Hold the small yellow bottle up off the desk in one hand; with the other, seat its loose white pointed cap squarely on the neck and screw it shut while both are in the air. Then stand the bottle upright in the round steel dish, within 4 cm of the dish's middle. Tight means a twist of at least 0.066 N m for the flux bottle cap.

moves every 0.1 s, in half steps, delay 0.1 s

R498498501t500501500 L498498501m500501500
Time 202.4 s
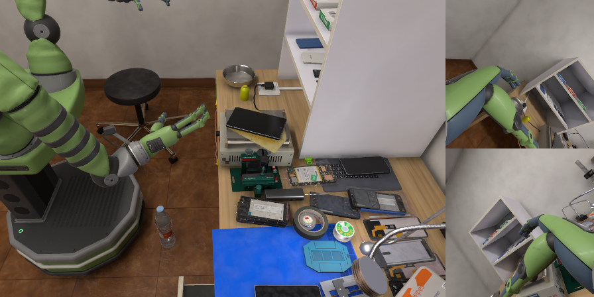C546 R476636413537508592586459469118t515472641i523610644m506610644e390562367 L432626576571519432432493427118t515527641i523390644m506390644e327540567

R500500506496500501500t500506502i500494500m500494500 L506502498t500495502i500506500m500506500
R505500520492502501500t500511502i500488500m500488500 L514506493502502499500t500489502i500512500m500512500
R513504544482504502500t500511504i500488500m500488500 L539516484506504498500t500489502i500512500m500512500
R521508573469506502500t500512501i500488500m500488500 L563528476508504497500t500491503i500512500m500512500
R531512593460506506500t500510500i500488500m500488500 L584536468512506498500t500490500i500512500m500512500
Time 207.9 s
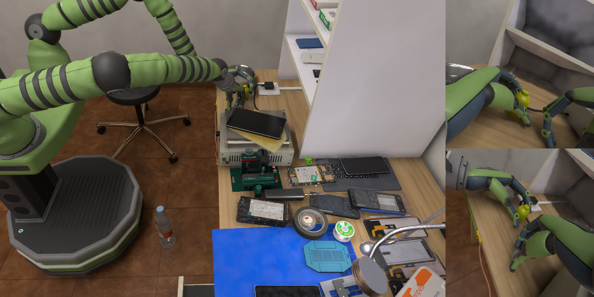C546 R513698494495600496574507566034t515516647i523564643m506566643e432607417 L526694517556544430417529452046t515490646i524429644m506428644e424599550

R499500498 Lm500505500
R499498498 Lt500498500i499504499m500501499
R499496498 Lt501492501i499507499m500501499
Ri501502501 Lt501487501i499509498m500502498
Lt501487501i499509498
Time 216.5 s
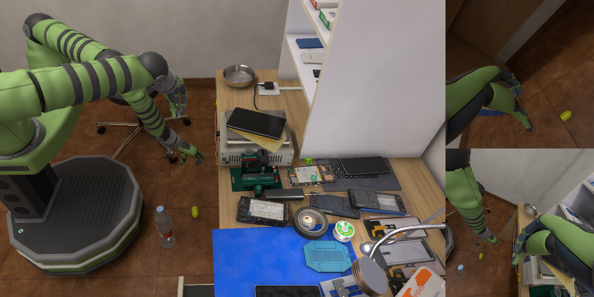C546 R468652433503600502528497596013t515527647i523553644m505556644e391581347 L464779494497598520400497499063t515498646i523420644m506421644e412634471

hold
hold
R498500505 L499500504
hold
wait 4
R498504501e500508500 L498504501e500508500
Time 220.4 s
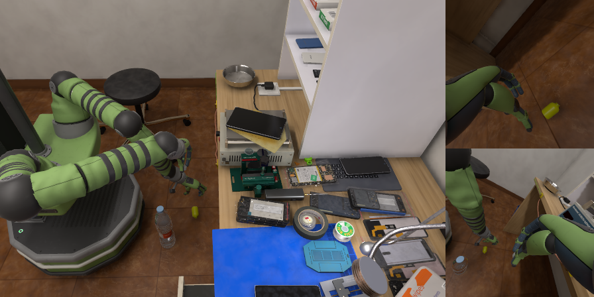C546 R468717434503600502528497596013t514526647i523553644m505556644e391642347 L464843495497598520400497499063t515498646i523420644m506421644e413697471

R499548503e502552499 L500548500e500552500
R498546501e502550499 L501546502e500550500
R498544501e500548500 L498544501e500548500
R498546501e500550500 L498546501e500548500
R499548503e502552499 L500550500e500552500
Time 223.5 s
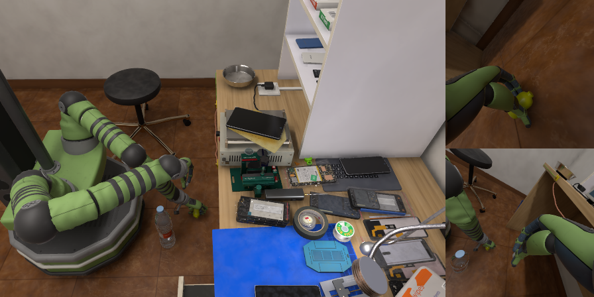C546 R468740434503600502528497596013t514526647i523553644m505556644e391668347 L466885493498598520400499499048t515492646i523427644m506430644e410742471

Lm500501500
Li500505500
hold
hold
Li500506500
hold
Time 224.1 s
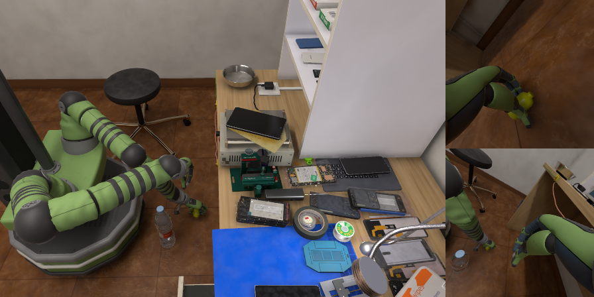C546 R468740434503600502528497596013t514526647i523553644m505556644e391668347 L466885493499598520400499498048t515493646i523429644m506432644e410742471

hold
Li500507500
hold
Li500507499
Li500508499
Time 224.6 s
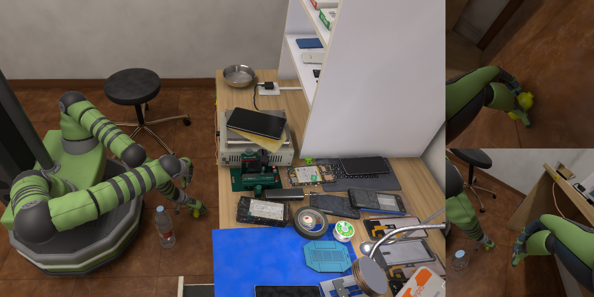C546 R468740434503600502528497596013t514526647i523553644m505556644e391668347 L466885493499598520400499498047t515493646i523430645m506432644e410741471

hold
Lt500496501i500504499m500502500
Lt500492501i499507498m500503499
Lt500488501i499509497m500504498
Li499510497
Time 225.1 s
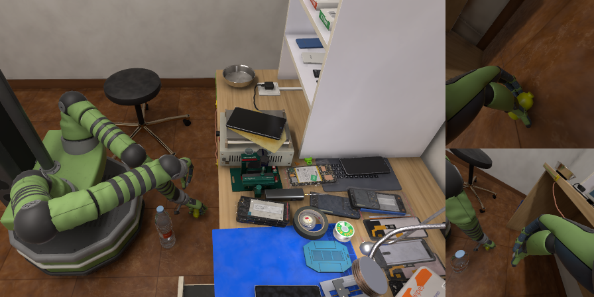C546 R468740434503600502528497596013t514526647i523553644m505556644e391668347 L466885493499598520400499499044t515490647i523431644m506432644e410742471

Lm500505499
Lt501492501
L493496505
L494484506
L500458513
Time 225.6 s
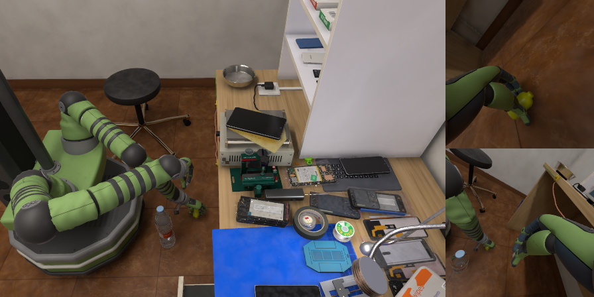C546 R468740434503600502528497596013t514526647i523553644m505556644e391668347 L465885493498598520400498499041t515488647i523432644m506433644e410741471

L505434515
L508426516
L505438515
L501462510
L499482504501498502500
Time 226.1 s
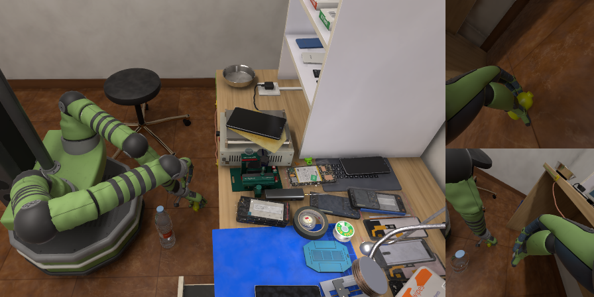C546 R468740434503600502528497596013t514526647i523553644m505556644e391668347 L466872496497598520400498499041t515489647i523432644m506433644e414727473

hold
hold
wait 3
L502498499
hold
hold
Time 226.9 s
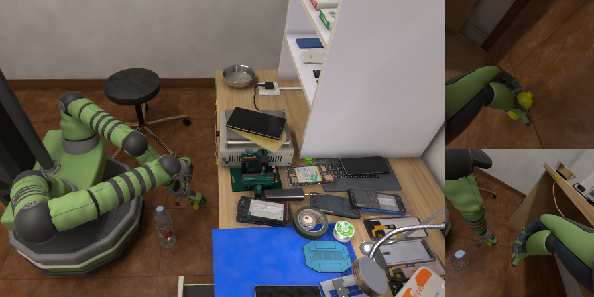C546 R468740434503600502528497596013t514526647i523553644m505556644e391668347 L466871496496598520400497498041t515489647i523432644m506433644e414726472

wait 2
R499494503 L500496500
R499488503e500492500 L500488500e500492500
R499478503e500482500 L500478500e500484500
R498470501e502472499 L500470500e500474500
R498464501e502464499 L501464502e500468500
R498456501e502458499 L501456502e500460500
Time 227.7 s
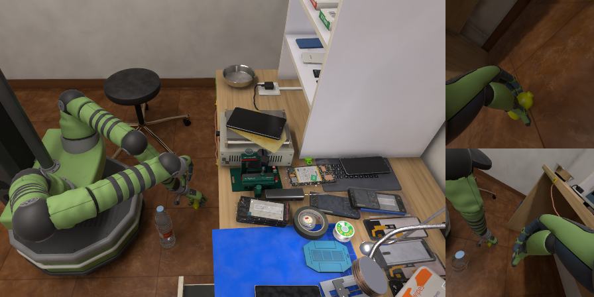C546 R468736434503600502528497596013t514526647i523553644m505556644e391663347 L466867496496598520400497498041t515489647i523432644m506433644e413721472

R498448501e500454500 L500448500e500452500
R498440501e498450501 L500440500e500444500
R500440500e498450501 L500440500e500442500
R501444502e500452500 L500444500e500448500
R499450503e502454499 L500452500e500454500
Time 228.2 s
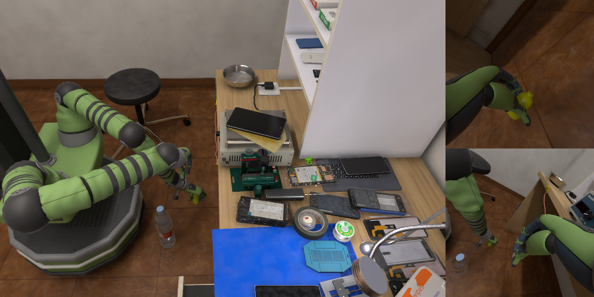C546 R468724433503600502528497596013t514526647i523553644m505556644e390652348 L466855496496598520400497498041t515489647i523432644m506433644e414709472

R499448503e502452499 L500450500e500452500
R498448501e500450500 L498448501e500452500
R498450501e502452499 L498450501e500452500
R498448501e502452499 L500448500e500450500
R499450503e502452499 L500448500e500452500
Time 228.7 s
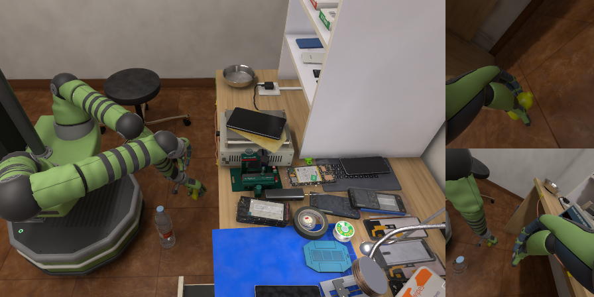C546 R468713434503600502528497596013t514526647i523553644m505556644e390643348 L466845496496598520400497498041t515489647i523432644m506433644e414700472

R499446503e500452500 L500446500e500450500
R499450503e500454500 L498450501e500454500
R498450501e500456500 L500452500e500454500
R498456501e502458499 L500456500e500460500
R498456501e502458499 L500456500i499509499m500505498e500460500
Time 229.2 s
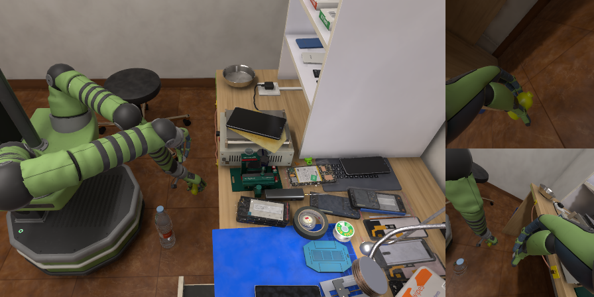C546 R468702434503600502528497596013t514526647i523553644m505556644e390631348 L466833496496598520400497498041t515489647i523432644m506433644e414688472

R498456501e502458499 L500454500e500458500
R498454501e502456499 L501452502e501456502
R499450503e502454499 L498450501e500452500
R499448503e502452499 L498450501e500454500
R499446503e502452499 L498448501e500452500
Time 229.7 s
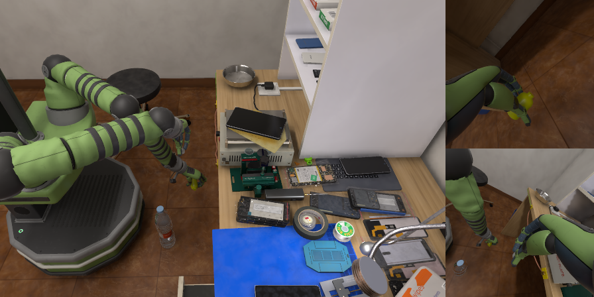C546 R468690434503600502528497596013t514526647i523553644m505556644e390619348 L466822496496598520400497498041t515489647i523433645m506433644e414676472

R498450501e502452499 L500450500e500454500
R498450501e502452499 L501448502e500452500
R498450501e502452499 L500448500e500452500
R499448503e502452499 L498448501e500452500
R499444503e500450500 L498446501e500450500
